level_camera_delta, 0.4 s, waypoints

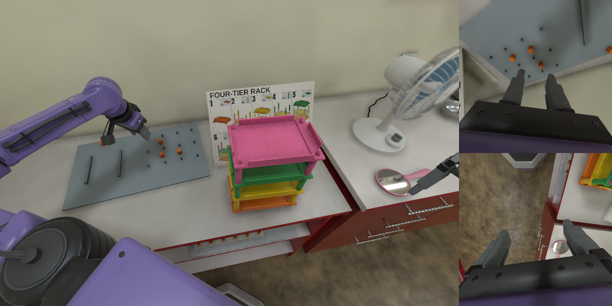R 366 320 132, 0 100 0, -49 0 87, 94. L -305 492 487, 2 94 33, -92 -11 36, 38. Base. Head 27 51. Camera 692, 0 78 63, 100 0 0

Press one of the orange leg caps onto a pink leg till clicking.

R500500500 L360571561511462493500 B500500500
